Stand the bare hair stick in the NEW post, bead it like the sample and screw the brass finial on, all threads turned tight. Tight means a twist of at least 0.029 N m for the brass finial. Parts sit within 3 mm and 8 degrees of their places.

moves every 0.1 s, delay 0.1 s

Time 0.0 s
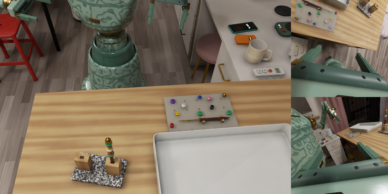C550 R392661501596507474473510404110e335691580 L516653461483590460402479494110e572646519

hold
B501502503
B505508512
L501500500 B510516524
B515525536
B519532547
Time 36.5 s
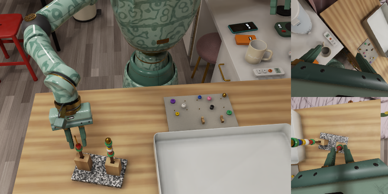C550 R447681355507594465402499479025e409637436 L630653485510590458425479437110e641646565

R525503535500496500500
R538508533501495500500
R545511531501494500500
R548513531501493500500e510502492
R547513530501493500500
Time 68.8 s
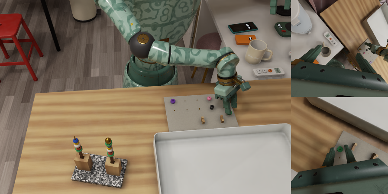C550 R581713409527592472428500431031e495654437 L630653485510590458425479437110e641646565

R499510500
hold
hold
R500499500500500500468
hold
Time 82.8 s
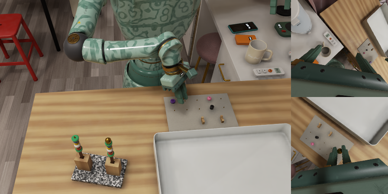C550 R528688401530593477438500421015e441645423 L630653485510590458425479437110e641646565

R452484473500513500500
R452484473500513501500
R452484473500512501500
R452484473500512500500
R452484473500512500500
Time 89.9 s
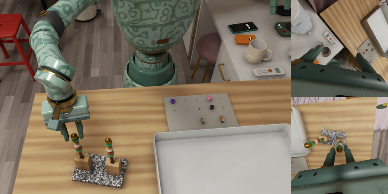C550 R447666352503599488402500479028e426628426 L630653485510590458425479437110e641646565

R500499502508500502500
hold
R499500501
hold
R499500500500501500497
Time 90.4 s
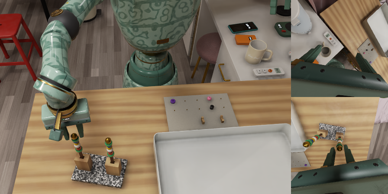C550 R447666353500600500402500478028e436625423 L630653485510590458425479437110e641646565

hold
R500499500500500500497
hold
R500499501499500500497
hold
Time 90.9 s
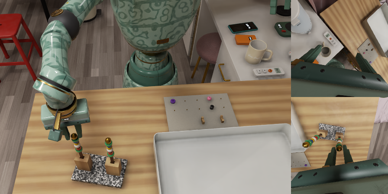C550 R447666353500600500402500479022e437624423 L630653485510590458425479437110e641646565

R500500501500500500497
hold
R500500500500500500497
hold
hold
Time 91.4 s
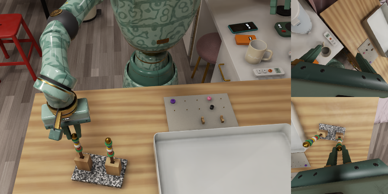C550 R447666353500600500402500479016e436625423 L630653485510590458425479437110e641646565

hold
R499500500500523500500
R499500500499545500500
R500500500499555500500
R500500501499556500500e498494500
R500499500499556500500
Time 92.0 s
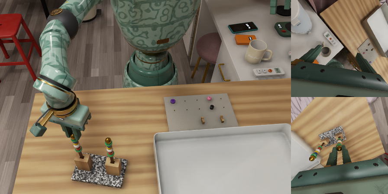C550 R447666353500600500409500540016e436624423 L630653485510590458425479437110e641646565

R499499500499555500500
R499499501499556500500
R499499501499556500500
R500499500499556500500
R500499500499556500500e501493501
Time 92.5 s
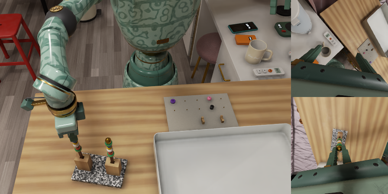C550 R447666353500600500487500599016e435622423 L630653485510590458425479437110e641646565

R500499501499556500500
R499499501499556500500
R500499500499556500500
R500499500499555500500
R500499501499556500500
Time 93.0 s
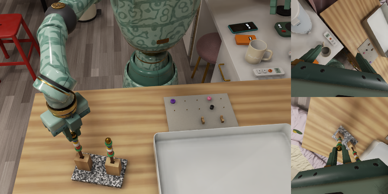C550 R447666353500600500579500562016e436620424 L630653485510590458425479437110e641646565

R499499501499556500500
R499499500499556500500e501493502
R500499500499556500500
R500499500499555500500
R500499501498555500500
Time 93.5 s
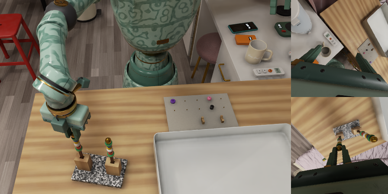C550 R447666353500600500593500464016e436617424 L630653485510590458425479437110e641646565

R500499501498556500500
R500499501499556500500
R500499500499556500500
R500499500499555500500
R500499500498556499500
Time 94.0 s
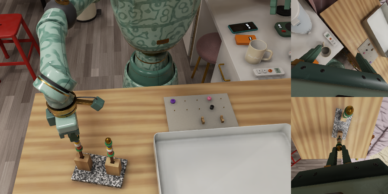C550 R447666353499600500518500402016e436616424 L630653485510590458425479437110e641646565

R500499500498552500500
R499499501499533500500
hold
hold
R500499500500500500500
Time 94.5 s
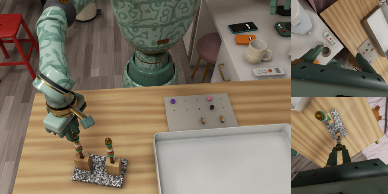C550 R447666353500600500458500409016e436614424 L630653485510590458425479437110e641646565

hold
hold
hold
R500499501500500500510
hold
hold
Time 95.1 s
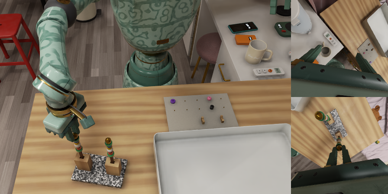C550 R447666353500600500458500409020e436614424 L630653485510590458425479437110e641646565

hold
R499500500500496500500
R500500500500478500500
R500499500501458500500
R500499501501448500500
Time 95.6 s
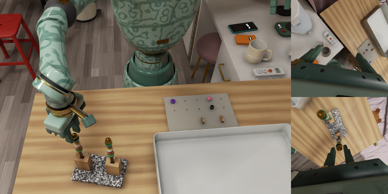C550 R447666353500600500470500404026e436615424 L630653485510590458425479437110e641646565

R500500501501446500500
R500500501501446500500e500502499
R500500500501447500500
R500500500501447500500
R500500501501446500500
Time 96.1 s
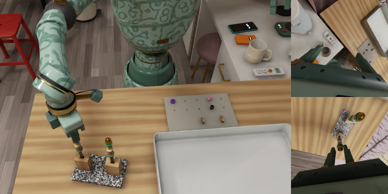C550 R447666353500600500562500422026e436617424 L630653485510590458425479437110e641646565

R500499501501446500500
R500500501501446500500
R500500500501447500500
R500499500501446500500e502501499
R500499500501446500500
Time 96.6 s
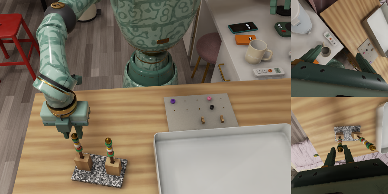C550 R447666353500600500600500510026e435620424 L630653485510590458425479437110e641646565

R500499501501446500500
R500500501501447500500
R499500500501447500500
R500500500501447500500
R500500501500446500500
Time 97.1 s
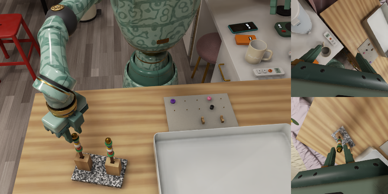C550 R447666353500600500546500589026e436621423 L630653485510590458425479437110e641646565

R500500501500446500500e497501499
R499499500501446500500
R500499500501446500500
R500500501501446500500
R500499500501446500500
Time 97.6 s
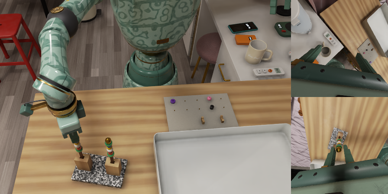C550 R447666353500600500451500587026e436623423 L630653485510590458425479437110e641646565

R500500500501446500500
R501500500500446500500
R500499501500447500500
R499499501501447500500
R500500500501446500500e501500500
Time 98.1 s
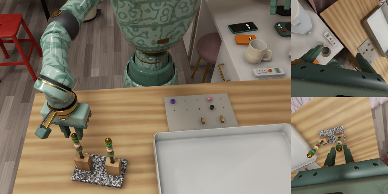C550 R447666353500600500400500507026e436625423 L630653485510590458425479437110e641646565

R501500500501446499500
R500499501501450500500
R500499501500468500500
R500500500500488500500
hold
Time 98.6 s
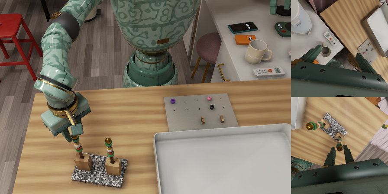C550 R447666353500600500430500428026e436626423 L630653485510590458425479437110e641646565

R500500500500501500497
R500499501
R500499501500500500497
hold
R500500500500500500497
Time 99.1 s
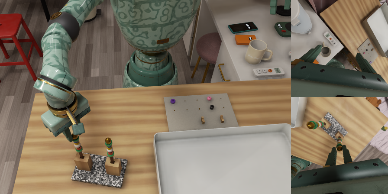C550 R447666353500600500431500427020e436626423 L630653485510590458425479437110e641646565

hold
R500499501500500500497
hold
hold
hold
